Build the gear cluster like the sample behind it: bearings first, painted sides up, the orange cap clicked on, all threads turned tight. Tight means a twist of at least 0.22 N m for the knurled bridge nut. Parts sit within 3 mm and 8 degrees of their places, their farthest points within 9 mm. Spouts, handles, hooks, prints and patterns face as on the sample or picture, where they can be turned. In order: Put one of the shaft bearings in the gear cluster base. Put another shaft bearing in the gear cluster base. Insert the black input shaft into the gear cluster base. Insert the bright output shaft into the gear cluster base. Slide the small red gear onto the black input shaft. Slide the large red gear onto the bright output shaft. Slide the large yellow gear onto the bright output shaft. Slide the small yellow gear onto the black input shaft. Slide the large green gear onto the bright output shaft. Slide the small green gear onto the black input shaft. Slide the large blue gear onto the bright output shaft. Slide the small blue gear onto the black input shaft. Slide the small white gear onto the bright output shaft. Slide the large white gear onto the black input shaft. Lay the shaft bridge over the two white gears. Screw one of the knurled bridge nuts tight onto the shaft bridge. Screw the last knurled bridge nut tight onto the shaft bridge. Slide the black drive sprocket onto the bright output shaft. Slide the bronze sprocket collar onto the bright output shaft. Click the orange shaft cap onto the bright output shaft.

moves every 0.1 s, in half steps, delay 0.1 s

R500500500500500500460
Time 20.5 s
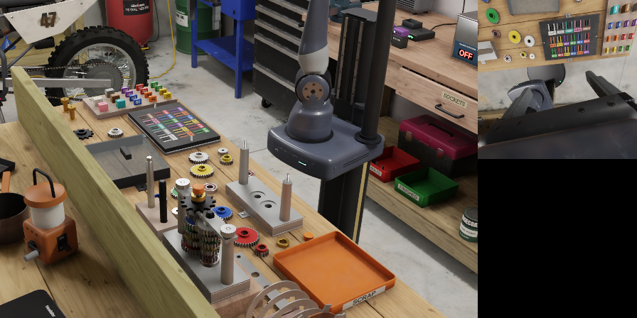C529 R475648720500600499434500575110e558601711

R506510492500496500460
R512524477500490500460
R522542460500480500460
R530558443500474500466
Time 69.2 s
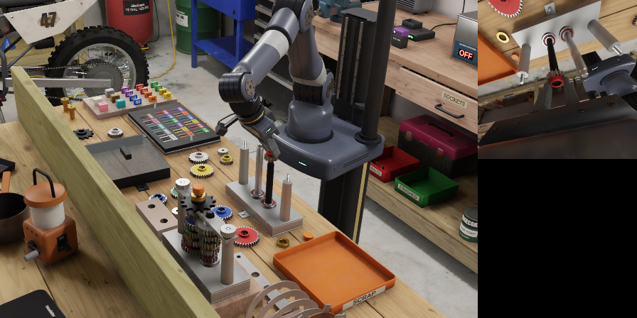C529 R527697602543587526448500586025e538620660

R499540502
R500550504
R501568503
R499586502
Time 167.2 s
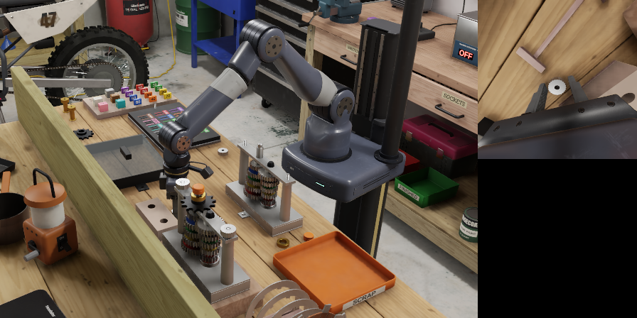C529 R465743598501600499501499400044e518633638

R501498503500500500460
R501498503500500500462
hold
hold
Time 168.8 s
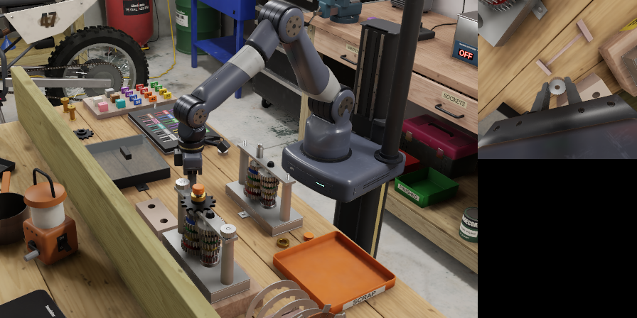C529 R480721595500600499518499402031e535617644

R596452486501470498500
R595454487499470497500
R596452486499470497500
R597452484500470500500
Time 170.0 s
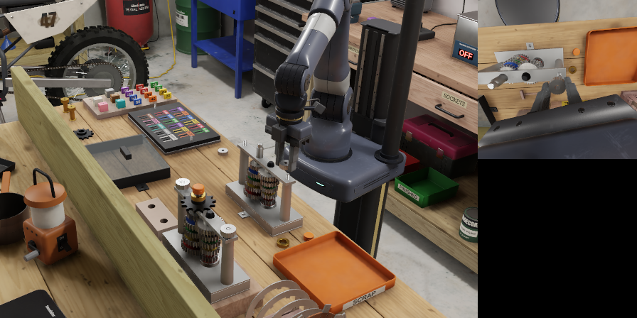C529 R536697585501600500572499431031e564604657

R499504502
hold
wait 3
R497500501
hold
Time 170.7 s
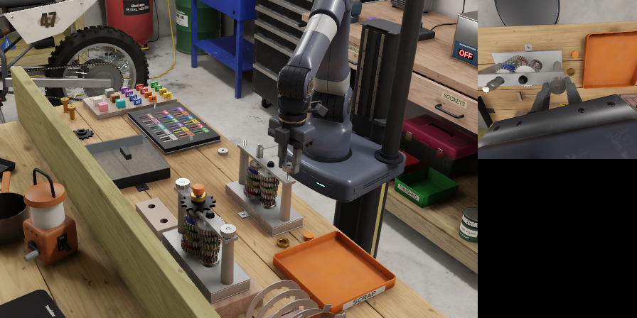C529 R536698585501600500572499430031e564604656

hold
hold
R499506502
R499514502
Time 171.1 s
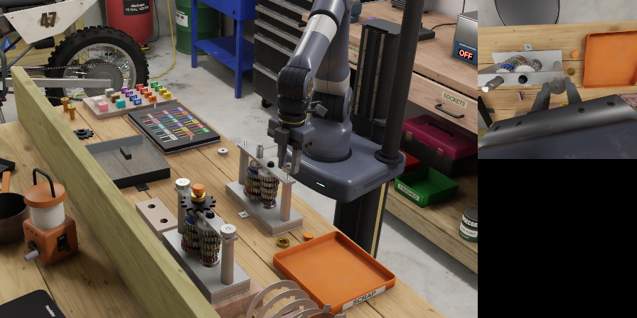C529 R536699585501600500572499430031e564604656

R501516503
R501514503
R501516503
R499522502500506500500
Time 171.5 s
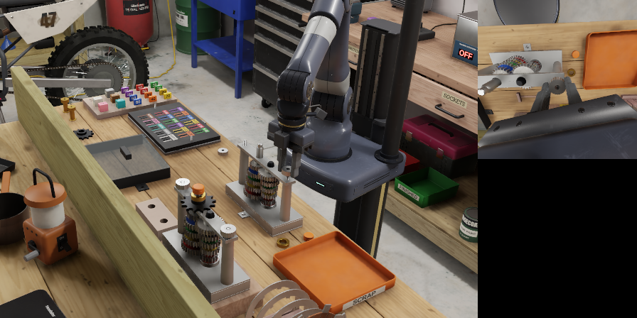C529 R536701585501600499572499430031e564604655

R499524502501544498500
R499524502501586498500
R500512500502606501500
R499504502502608501500
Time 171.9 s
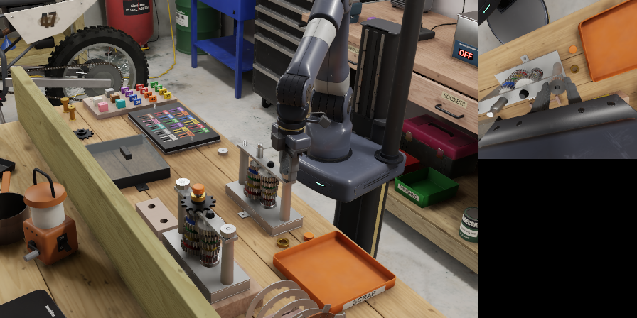C529 R536703585502600499518499402031e563605654

R499504502502610501500
R499504502502610501500
R499504502502610501500
R499504502503610499500
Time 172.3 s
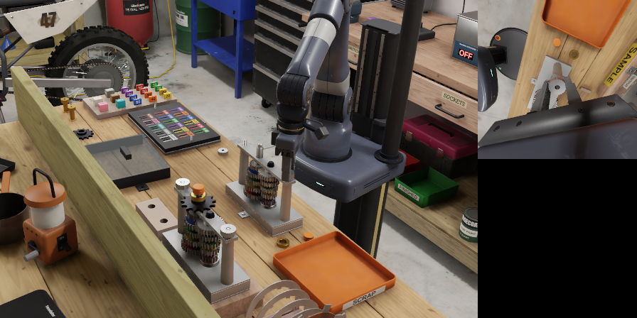C529 R536703585501600499449500414031e564605655

R499504502503608499500
R499504502503610499500
R499502502503608499500
R499502502503606499500
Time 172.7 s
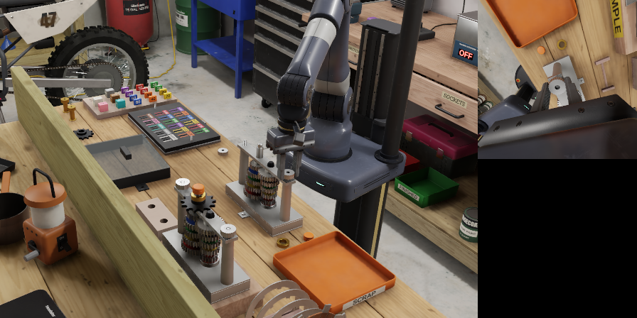C529 R536703585501600499402500478031e564605655

R499502502503608499500
R499502502501610498500
R499502502501608498500
R499502502501608498500
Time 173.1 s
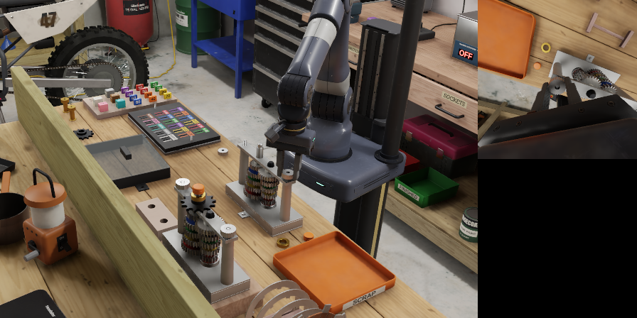C529 R536704585500600499417501556031e564605655

R499502502501608498500
R499502502501608498500
R499502502501610498500
R499502502501608498500
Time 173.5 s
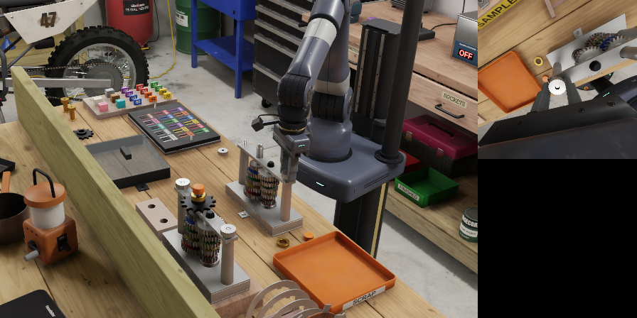C529 R536704585500600500482500598031e564605654

R499502502501610498500
R499502502501608498500
R499502502501610498500
R499502502500608500500
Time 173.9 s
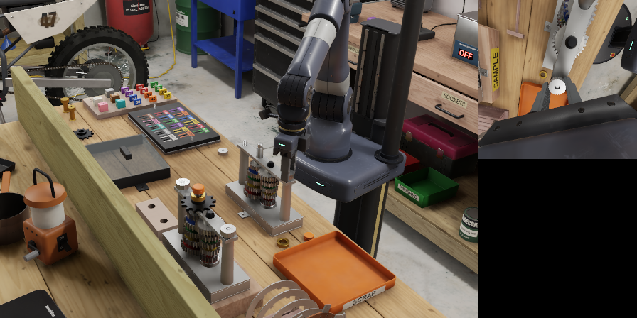C529 R536704585501600500560500580031e563605654

R499502502500608500500
R499502502500608500500
R499502502500610500500
R499502502500602500500
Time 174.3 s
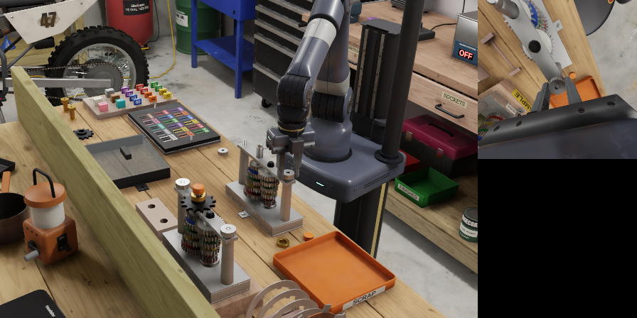C529 R536704585501600500599499512031e563605654

R499502502500564500500
hold
R499502502500504500500
hold
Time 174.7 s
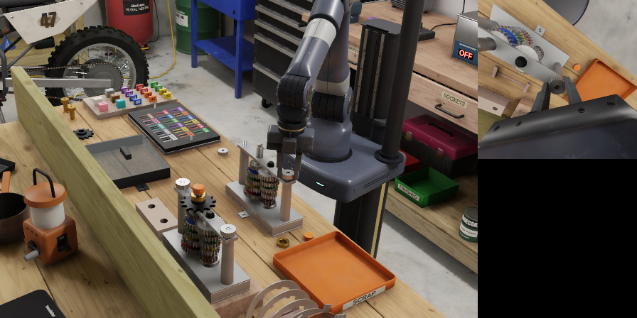C529 R536704585501600500599499484031e563605654

hold
R499502502500500500510
R499502502500500500509
hold
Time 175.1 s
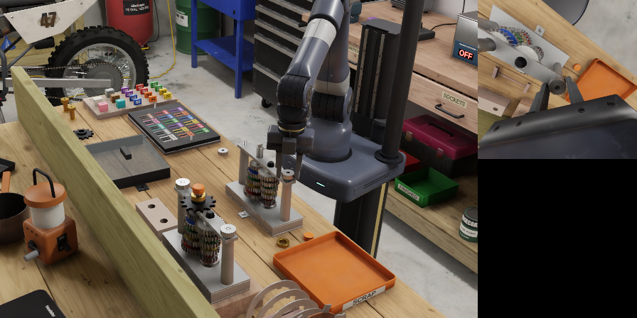C529 R536704585501600500599499483040e563605654

hold
R499498502500492500500
R500498500500452500500
R500498500498412499500
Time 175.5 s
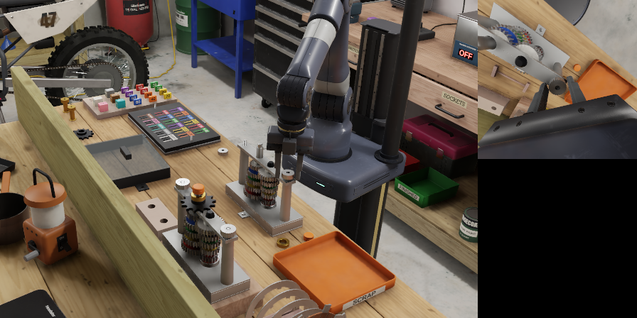C529 R536704585501600500600499499040e563605654

R499498502498394499500
R498500504500390500500
R499500502500390500500
R499498502500390500500
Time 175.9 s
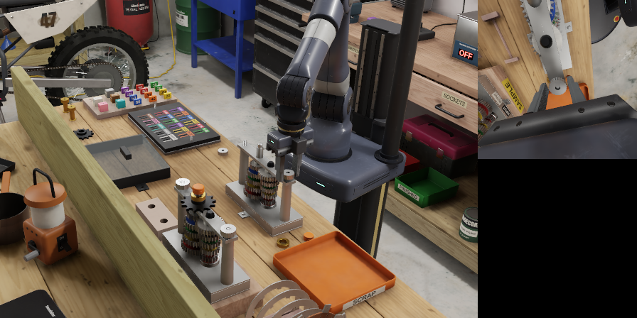C529 R536704585501600500570499572040e563605654

R499498502498390499500
R501500503498388499500
R499500502500388500500
R499498502500388500500
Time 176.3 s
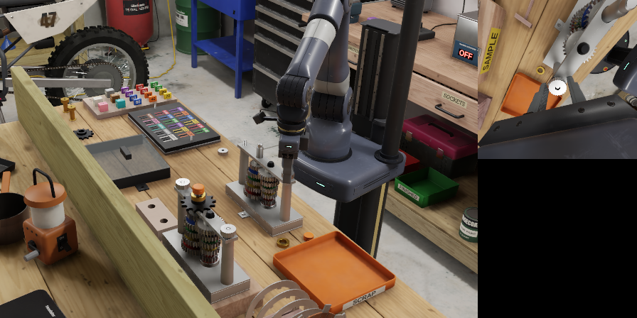C529 R536704585501600500494500600040e563605654

R499498502500390500500
R499500502498390499500
R501500503498388499500
R501500503500388500500
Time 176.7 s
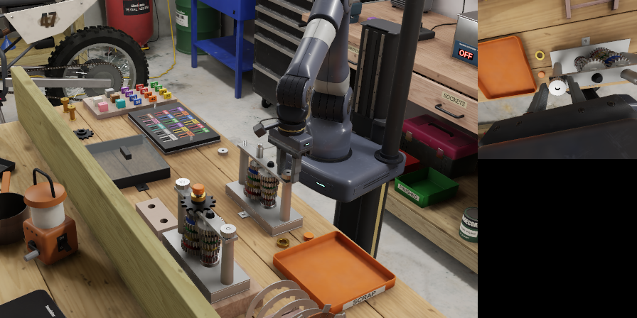C529 R536704585501600499416501554040e563605654

R499498502500388500500
R499498502500390500500
R499500502498390499500
R499500502498390499500
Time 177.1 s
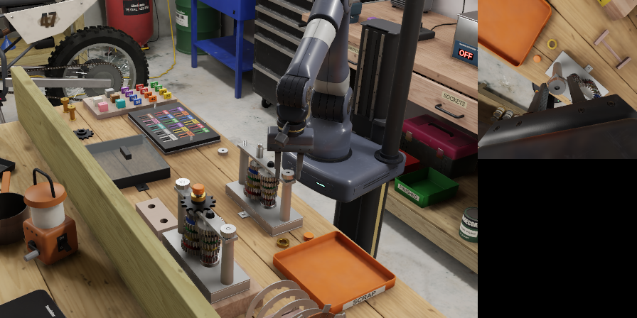C529 R536704585501600500401501484040e563605654

R499498502500390500500
R499498502499390502500
R499500502498388499500
R501500503498388499500
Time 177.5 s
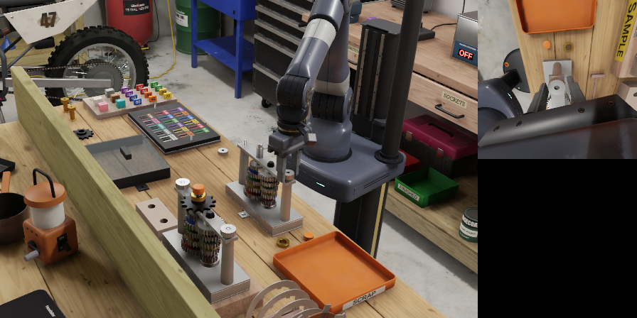C529 R536704585501600500445501416040e563605654

R499500502500390500500
R499498502499390502500
R500498500498388499500
R501498503498388499500
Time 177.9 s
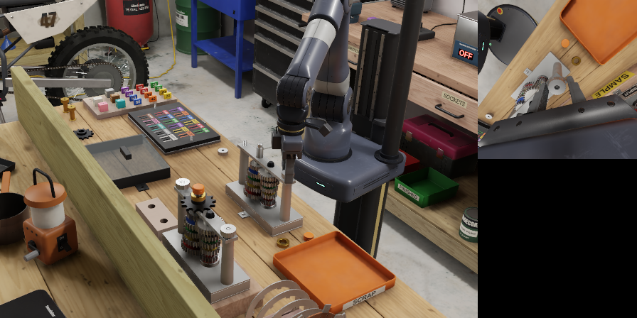C529 R536704585501600500525499403040e563605654

R499500502500390500500
R499500502500396500500
R499500502500434500500
R499498502498478499500
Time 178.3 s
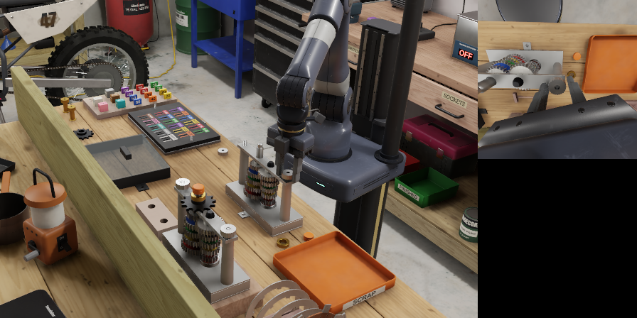C529 R536704585501600500581499441040e563605654

hold
R499498502500500500460
hold
hold
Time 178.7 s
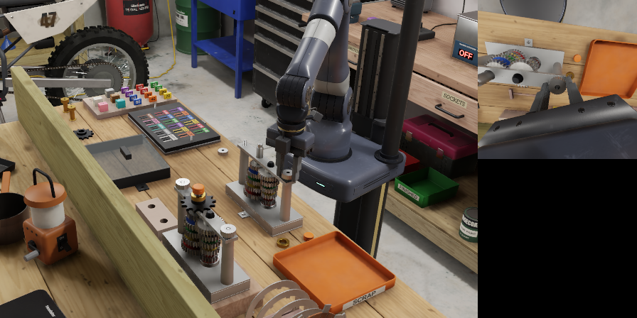C529 R536704585501600500582499442031e563605654

hold
R499500502500508500500
R499500502500546500500
R499500502500588500500
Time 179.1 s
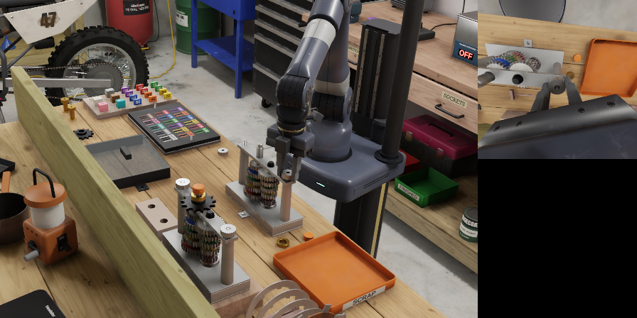C529 R536704585501600500573499432031e563605654

R499500502500608500500
R501500503502612501500
R501500503502610501500
R501500503502612501500
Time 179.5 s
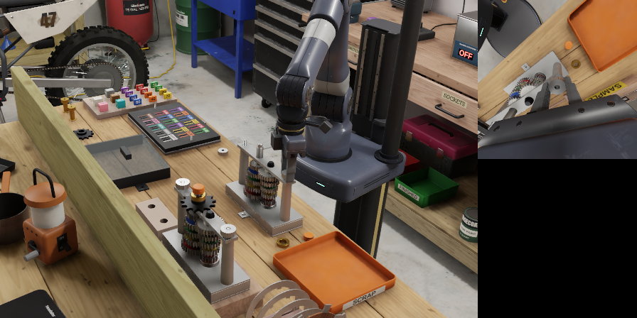C529 R536704585501600499500499400031e563605654

R500500500502612501500
R500500500503612499500
R500500500503612499500
R500500500503610499500
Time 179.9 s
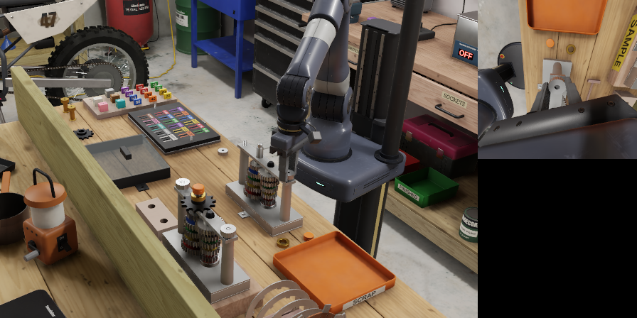C529 R536704586501600499419500441031e563605654

R500498500503612499500
R500498500501612498500
R500498500501612498500
R498498499501610498500
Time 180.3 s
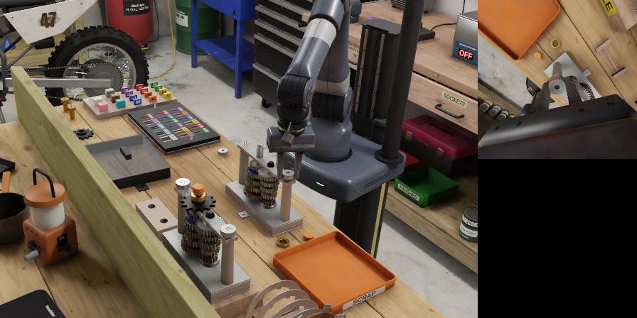C529 R536704586501600500400501510031e563605654

R498498499501612498500
R498498499500610500500
R498498499500610500500
R498498499500610500500
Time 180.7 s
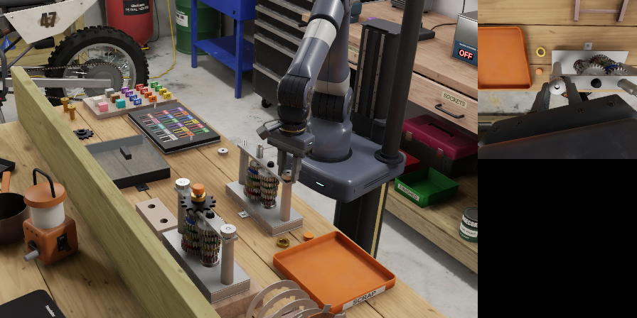C529 R536704586501600500440501580031e563605654

R498498499500612500500
R497498501500612500500
R497498501500612500500
R497498501500612500500
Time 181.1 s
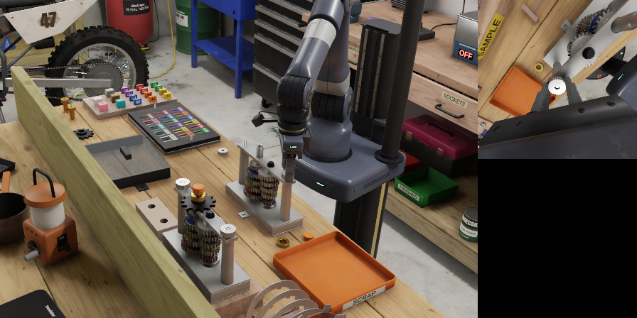C529 R536704585501600500530500596031e563605654

R497498501500610500500
R497498501502610501500
R497498501502612501500
R497498503501612498500
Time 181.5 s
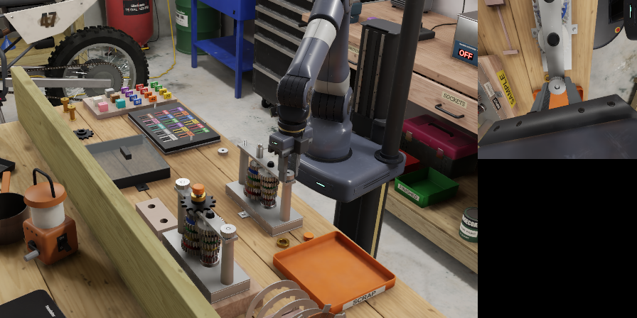C529 R536704585501600499585500552031e563605654

R497498503501612498500
R498498504503602499500
R498498504503566499500
hold
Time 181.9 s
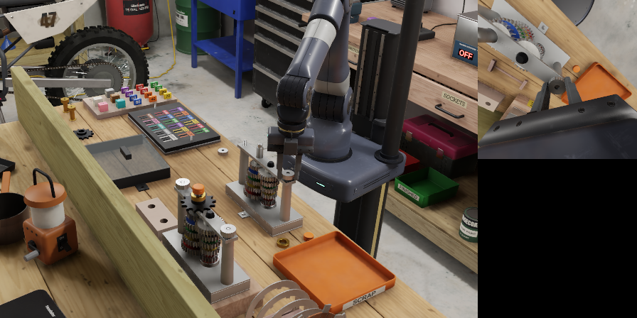C529 R536704585501600499599499485031e563605654

hold
hold
R499498502500500500510
R499498502500500500509
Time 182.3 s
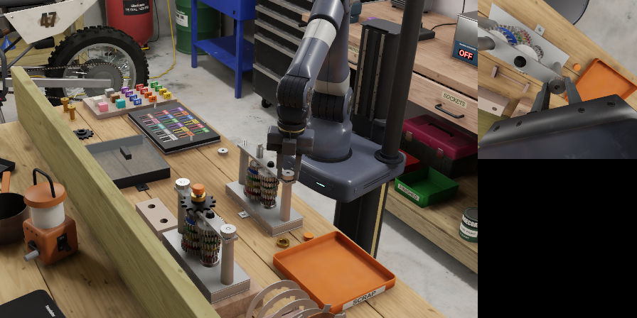C529 R536704585501600499599499484035e563605654

hold
hold
R499498502501474498500
R499498502501430498500
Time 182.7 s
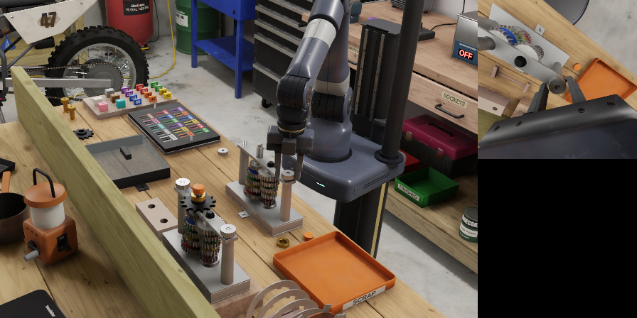C529 R536704585501600500600499498040e563605654

R501500503500400500500
R501500503498390499500
R499498502498390499500
R499498502498390499500
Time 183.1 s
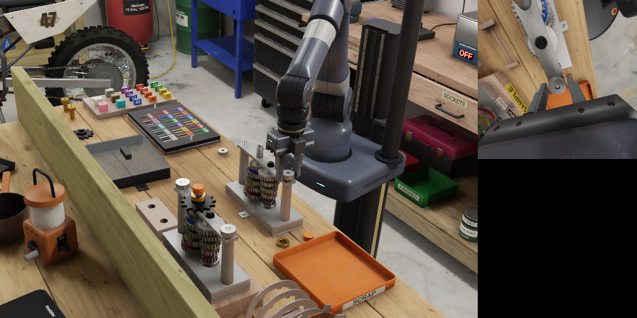C529 R536704585501600500577499564040e563605654

R499498502500390500500
R499500502500388500500
R499500502498388499500
R501500503498390499500
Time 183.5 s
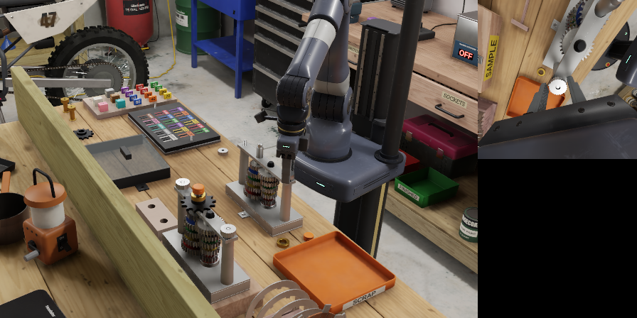C529 R536704585501600500504500600040e563605654

R499498502498390499500
R499498502500390500500
R499498502500390500500
R499500502498390499500
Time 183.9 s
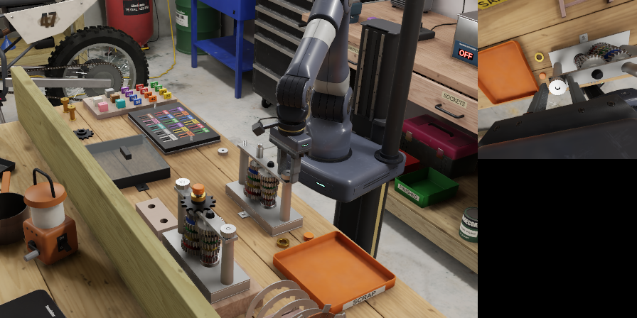C529 R536704585501600500422501563040e563605654

R499500502498388499500
R501498503499388502500
R501498503499390502500
R499500502500390500500
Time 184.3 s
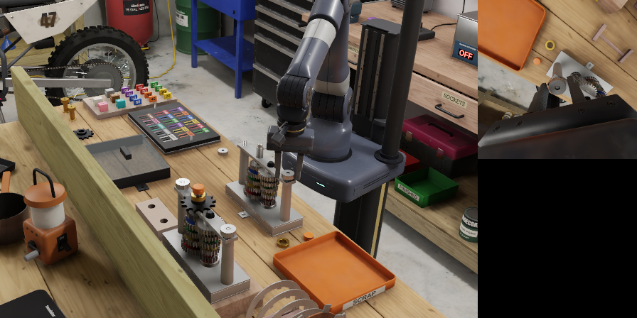C529 R536704585501600500400501495040e563605654

R499500502500390500500
R499498502498390499500
R499498502498390499500
R499500502500390500500
